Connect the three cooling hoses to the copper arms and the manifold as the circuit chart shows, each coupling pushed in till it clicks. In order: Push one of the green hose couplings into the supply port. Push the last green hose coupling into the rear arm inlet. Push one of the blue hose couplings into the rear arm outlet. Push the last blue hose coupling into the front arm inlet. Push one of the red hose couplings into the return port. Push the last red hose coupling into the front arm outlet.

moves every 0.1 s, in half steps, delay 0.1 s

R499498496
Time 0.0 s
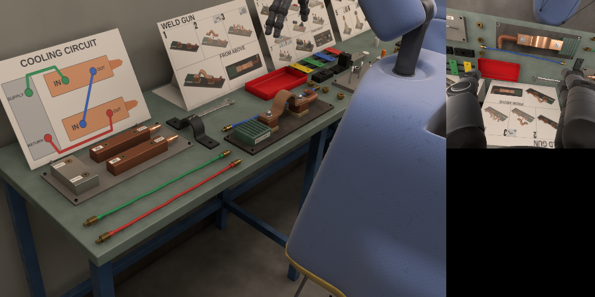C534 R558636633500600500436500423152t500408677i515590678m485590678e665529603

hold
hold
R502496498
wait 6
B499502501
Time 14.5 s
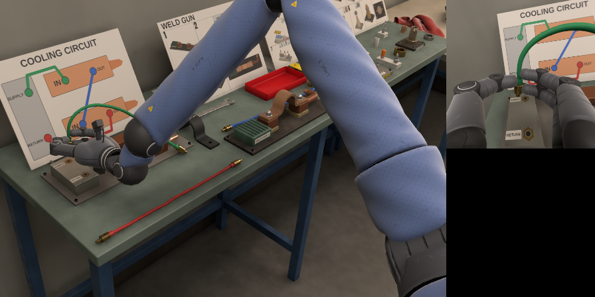C534 R408680524429517568570520568005t500483659i515508660m485513660e531566491

R484518513514496489500e473524499
R497508505
hold
hold
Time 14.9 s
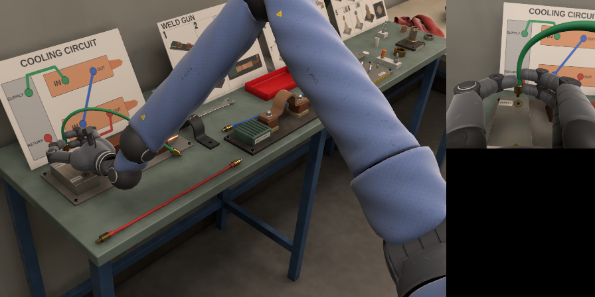C534 R403685530429514569570499572005t500483659i515508660m485513660e526569491

hold
hold
hold
hold
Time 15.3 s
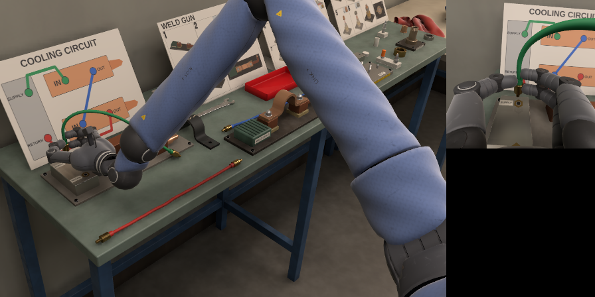C534 R403685529429514569569500572005t500483659i515508660m485513660e526569491

hold
hold
hold
hold
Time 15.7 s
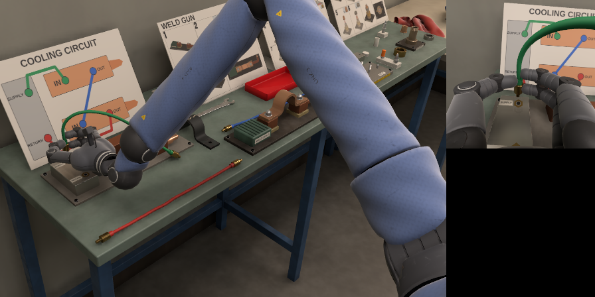C534 R403685529429514569569500572005t500483659i515508660m485513660e526569491

hold
hold
hold
hold
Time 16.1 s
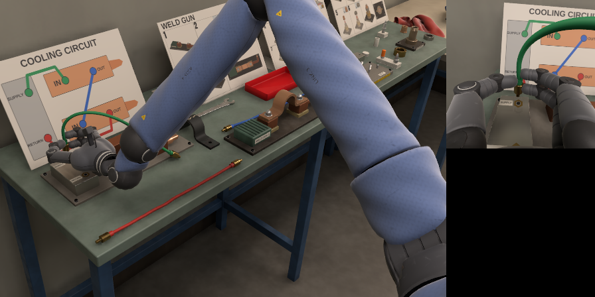C534 R403685529429514569569500572005t500483659i515508660m485513660e526569491

hold
hold
hold
hold
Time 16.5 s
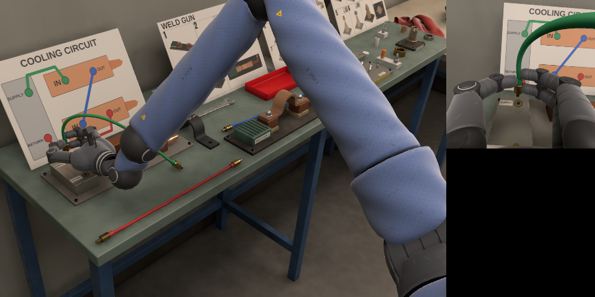C534 R403685529429514569569500572005t500483659i515508660m485513660e526569491

hold
hold
hold
hold
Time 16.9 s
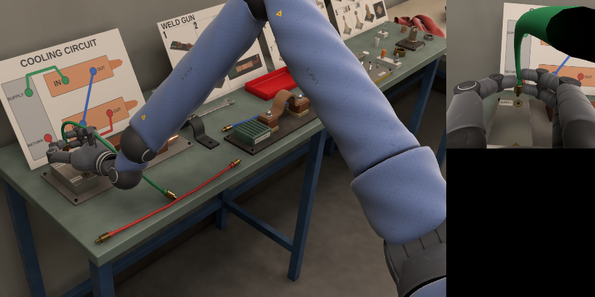C534 R403685530429514569569499572004t500483659i515508660m485513660e526569491

R504504497499500496500e500514510
R506512497e506524519
R507516497499500496500e506528519
R506516497499500496500e505526515
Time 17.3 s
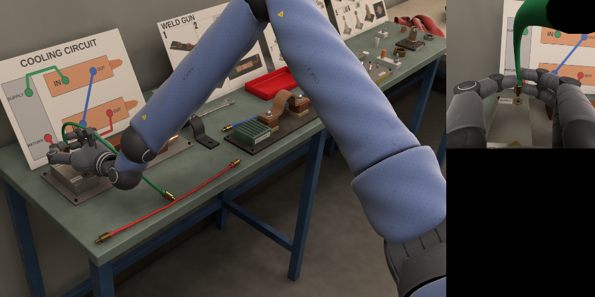C534 R404686529429515569570499572005t500483659i515508660m485513660e527571493

R502510498e498520509
R498506498e490512502
R498504500
R500504500
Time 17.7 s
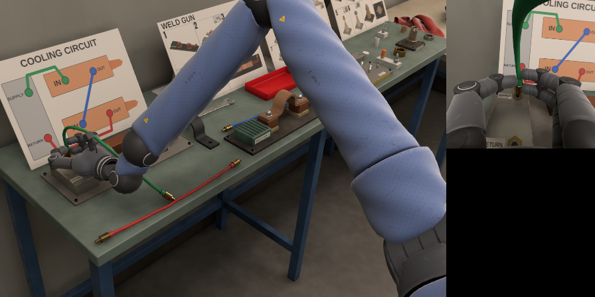C534 R404690530429516569570498572005t500483659i515508660m485513660e528575495

R502506500
R502512498
hold
hold
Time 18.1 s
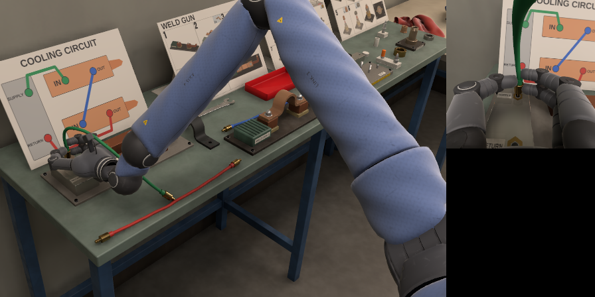C534 R404691530429516569570498572005t500483659i515508660m485513660e527575495

hold
R504498499
R506484497
R505470495
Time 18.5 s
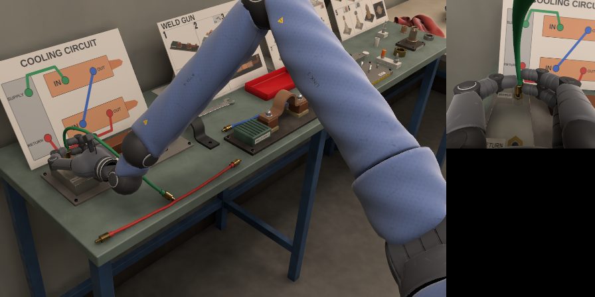C534 R404691530429517569569498572005t500483658i515508660m485513660e527575495

R505462493
R505472493
hold
hold
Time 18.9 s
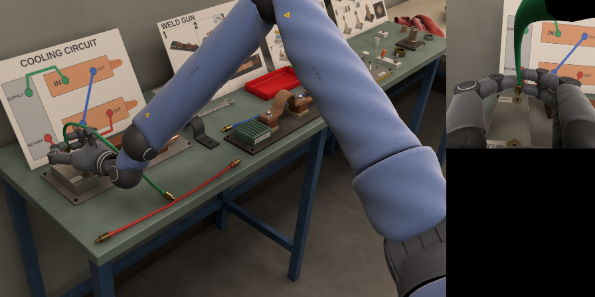C534 R404686529429516569569498572005t500483659i515508660m485513660e531572495

hold
hold
R504494497
hold
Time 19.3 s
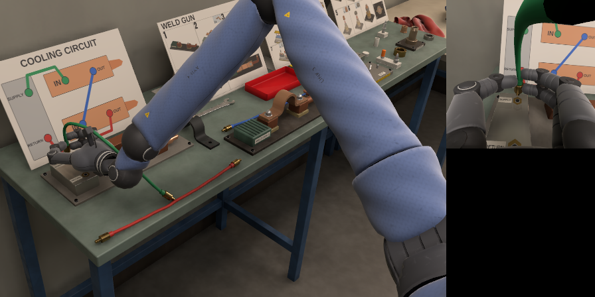C534 R404686529429516569570498572005t500483659i515508660m485513660e531572495

R504494497
hold
hold
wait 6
R502502498495500495500
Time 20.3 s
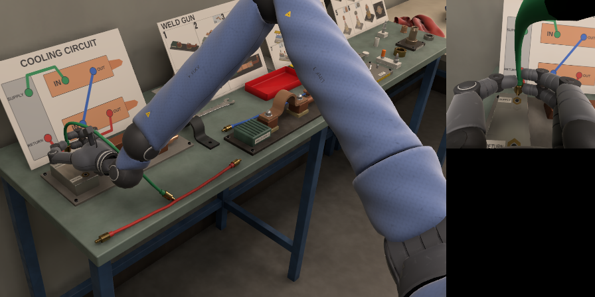C534 R404685529429516569570498572005t500483658i515508660m485513660e531572495

R501508496492500491500
R504510497492500489500
R502508498492500489500
R500506498
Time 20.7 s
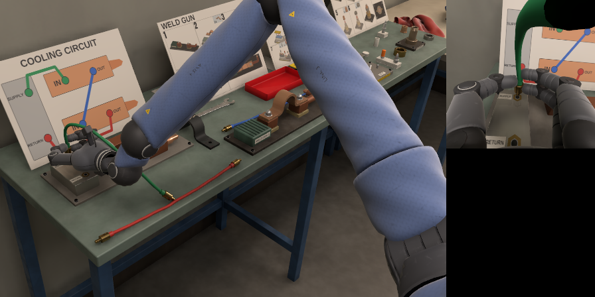C534 R405688529430523568569497572005t500483658i515508660m485513660e533573497

R498506500498500498500e497514507
R498506500
R500504500
R500506498
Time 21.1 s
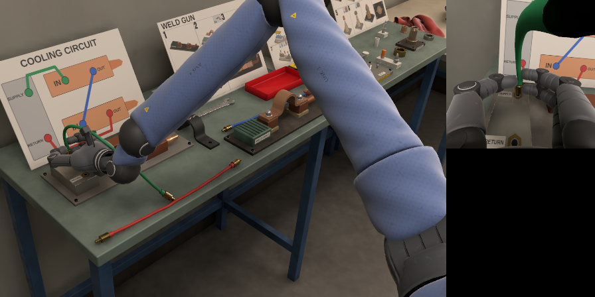C534 R404690530431526567569497572005t500483658i515508660m485513660e534575498

R502508498
hold
hold
hold
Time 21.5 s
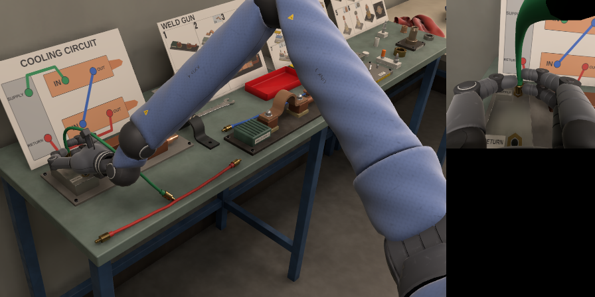C534 R404692530431526567569497572005t500483658i515508660m485513660e533575498

hold
R502504498
R504508497
R504510497
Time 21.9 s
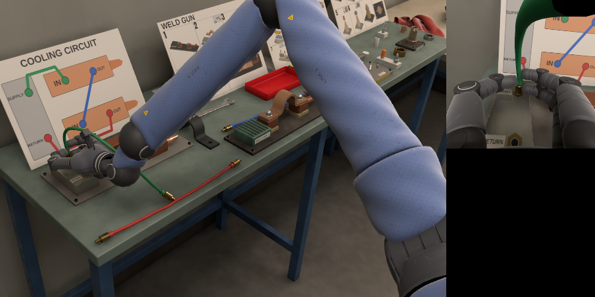C534 R404692530431526567569497572005t500483658i515508660m485513660e532576498

R504512497
R504514497
R504516497
hold
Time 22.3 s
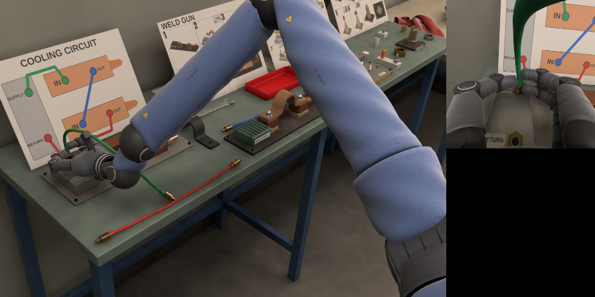C534 R404694530431526567569497572005t500483658i515508660m485514660e531576498

hold
R504508499
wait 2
R502500498
R502494498i500487492m500484492
